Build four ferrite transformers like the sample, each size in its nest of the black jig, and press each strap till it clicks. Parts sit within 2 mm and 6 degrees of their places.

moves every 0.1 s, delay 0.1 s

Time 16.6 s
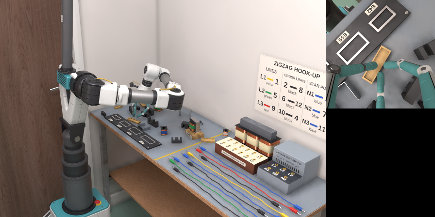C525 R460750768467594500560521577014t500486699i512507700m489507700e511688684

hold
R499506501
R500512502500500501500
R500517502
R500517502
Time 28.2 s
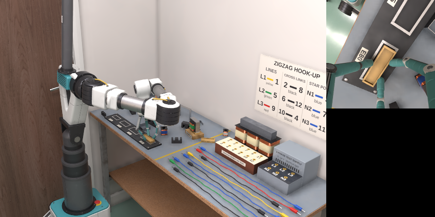C525 R481754707511599504579489560036t500477700i521513700m478513700e504676621

R497501501499500503500m502498499
R500501501498500506500m502497499
R501501502497500508500m502496499
R502502502497500509500i498496499m502495499
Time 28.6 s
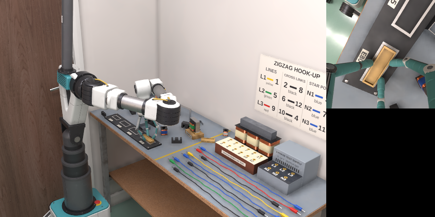C525 R480754707508600503579492560036t500477700i521513700m479513700e504676622

R502501502
R502501501
R501501500499500501500m501500500
hold
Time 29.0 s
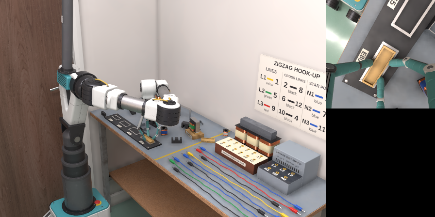C525 R481754707500600500580500561036t500476700i521513699m479512699e504677622

Ri499499500m500500501
Ri498499500
hold
Rm499499500
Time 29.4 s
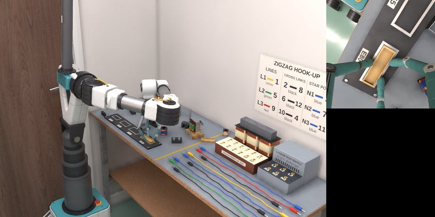C525 R481754707500600500580501561036t500476700i522513699m479513699e504677622

hold
Rt500502499i499499500
R499500500t500501500i500500501m501500500
R499499500t500499500i501501500m499501500
Rt500498500i502501500m498501500
R499494500500501500500t500498500i503502500m497501500
